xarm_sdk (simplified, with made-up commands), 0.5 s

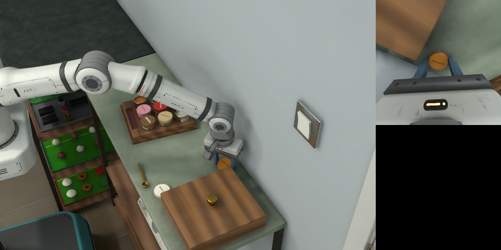R 738 -304 16, 9 8 -99, -68 73 -1, 49. Base. Camera 319 -1281 1186, 22 70 -68, 94 -33 -4
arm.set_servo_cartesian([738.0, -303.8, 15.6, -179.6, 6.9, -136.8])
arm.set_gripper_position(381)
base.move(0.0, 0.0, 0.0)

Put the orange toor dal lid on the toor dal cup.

arm.set_servo_cartesian([729.5, -287.2, 81.0, -179.7, 8.1, -136.8])
arm.set_gripper_position(287)
